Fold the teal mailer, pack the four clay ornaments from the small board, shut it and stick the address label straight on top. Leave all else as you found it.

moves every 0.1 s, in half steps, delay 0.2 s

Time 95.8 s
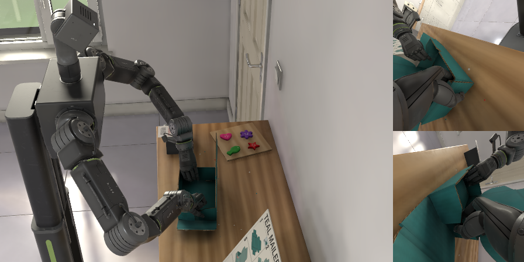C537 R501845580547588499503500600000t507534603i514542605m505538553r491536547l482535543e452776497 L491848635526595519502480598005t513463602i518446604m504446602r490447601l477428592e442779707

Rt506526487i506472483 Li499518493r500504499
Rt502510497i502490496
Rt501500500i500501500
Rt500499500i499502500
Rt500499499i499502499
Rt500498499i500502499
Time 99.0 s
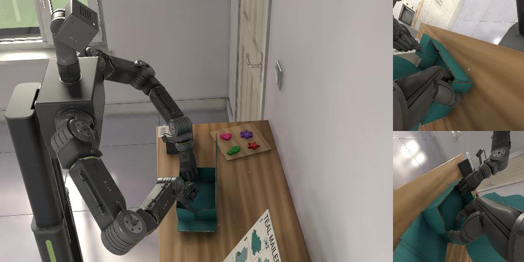C537 R492832581534594499504500600016t512520604i512560606m505536562r492534556l482533549e453768492 L491848634526595519503480598004t513464602i517447604m504447602r490448601l477428592e442779707

R484508501501502531500e519488507
R492536500500502523500e514504513
R498554501e511516518
R502554499e506518515 Lt503475487m500504499r501505498
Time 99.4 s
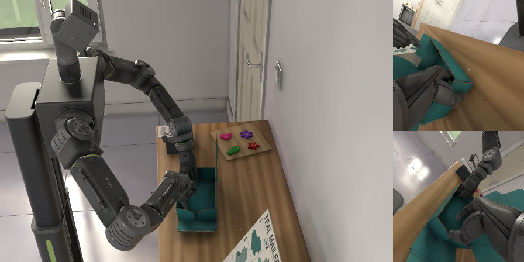C537 R488831580514599499505500600016t512520604i512560606m505536562r492534556l482533549e456766493 L491848634526595519503480598004t513464602i517447604m503447603r489448601l477428592e442779707

R500538500
hold
hold
hold
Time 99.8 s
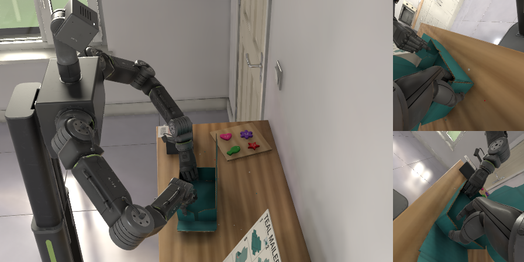C537 R488839580510599499506500600016t512520604i512560606m505536562r492534556l482533549e456768495 L491848634526595519503480598004t513464603i517447604m503447603r490448601l477428592e442779707

hold
hold
hold
R502498501
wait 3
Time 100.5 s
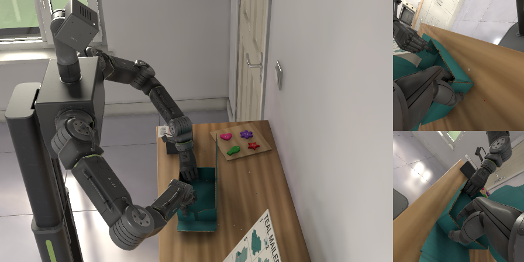C537 R488839580510599499506500600016t512520604i512560606m505536562r492534556l482533549e457768495 L491848634526595519503480598004t513464603i517447604m503447603r490448601l477428592e442779707

hold
Rt500506500i500493500
hold
Ri500493499
Rt500504500i501492499
